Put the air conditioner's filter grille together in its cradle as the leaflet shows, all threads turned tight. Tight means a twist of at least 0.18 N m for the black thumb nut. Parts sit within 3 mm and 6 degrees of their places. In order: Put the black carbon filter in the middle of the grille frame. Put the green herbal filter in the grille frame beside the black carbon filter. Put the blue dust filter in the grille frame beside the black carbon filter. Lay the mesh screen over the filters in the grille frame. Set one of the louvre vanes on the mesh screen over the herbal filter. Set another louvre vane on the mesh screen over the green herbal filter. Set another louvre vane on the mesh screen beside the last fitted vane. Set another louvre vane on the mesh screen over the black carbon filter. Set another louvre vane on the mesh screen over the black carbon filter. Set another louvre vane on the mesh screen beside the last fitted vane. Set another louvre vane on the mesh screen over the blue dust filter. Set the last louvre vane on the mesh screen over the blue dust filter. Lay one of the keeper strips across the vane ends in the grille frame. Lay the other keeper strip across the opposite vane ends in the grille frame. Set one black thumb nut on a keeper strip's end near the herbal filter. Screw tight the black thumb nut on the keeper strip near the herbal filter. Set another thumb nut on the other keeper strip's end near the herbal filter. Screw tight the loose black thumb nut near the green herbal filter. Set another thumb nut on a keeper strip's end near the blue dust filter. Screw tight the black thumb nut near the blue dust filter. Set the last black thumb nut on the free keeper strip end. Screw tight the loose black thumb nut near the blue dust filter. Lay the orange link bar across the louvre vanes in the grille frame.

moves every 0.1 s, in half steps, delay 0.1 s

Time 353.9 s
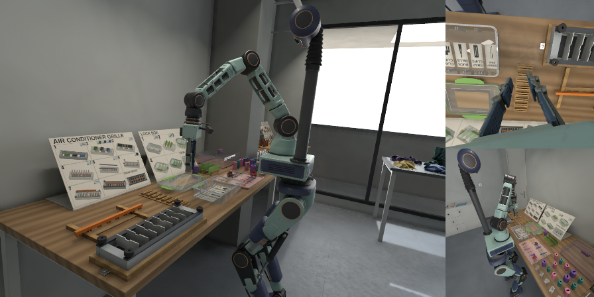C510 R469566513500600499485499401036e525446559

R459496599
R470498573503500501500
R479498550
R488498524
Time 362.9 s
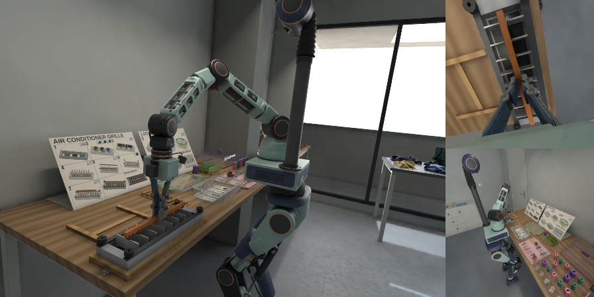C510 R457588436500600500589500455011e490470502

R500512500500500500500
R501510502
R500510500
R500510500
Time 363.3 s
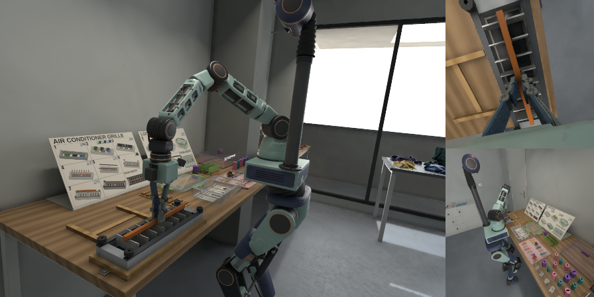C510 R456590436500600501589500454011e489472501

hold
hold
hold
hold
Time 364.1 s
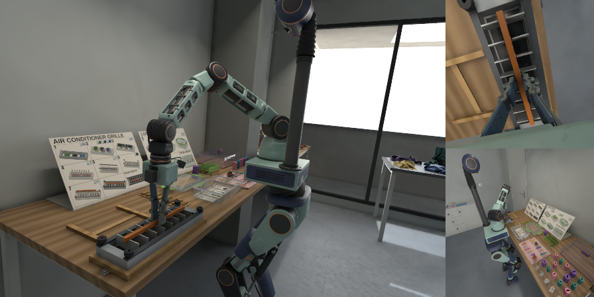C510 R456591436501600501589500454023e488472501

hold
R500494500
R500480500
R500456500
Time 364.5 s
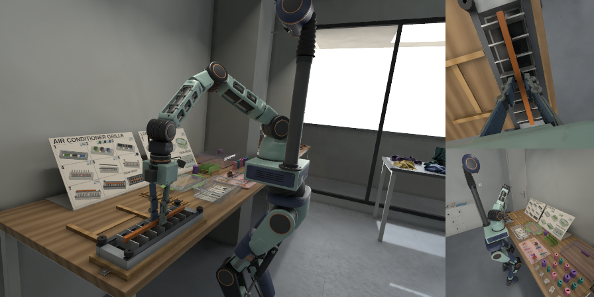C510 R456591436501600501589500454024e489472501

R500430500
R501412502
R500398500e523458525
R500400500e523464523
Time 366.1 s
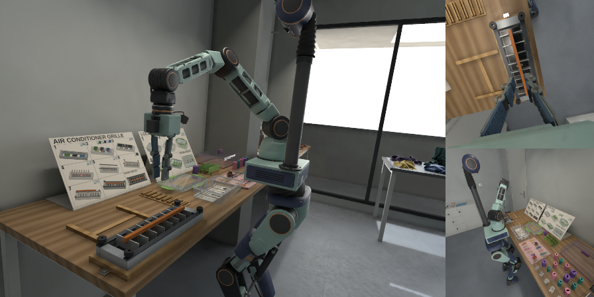C510 R456554436501600501589500454024e498457508

hold
hold
hold
hold
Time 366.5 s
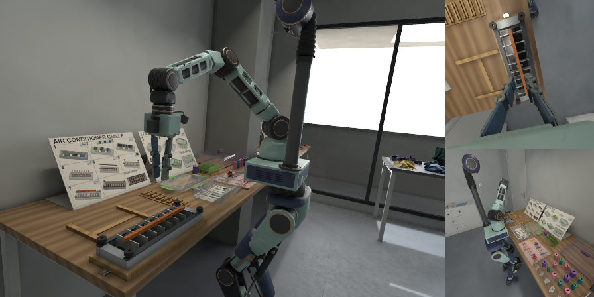C510 R456554436501600501589500454024e498457508

done
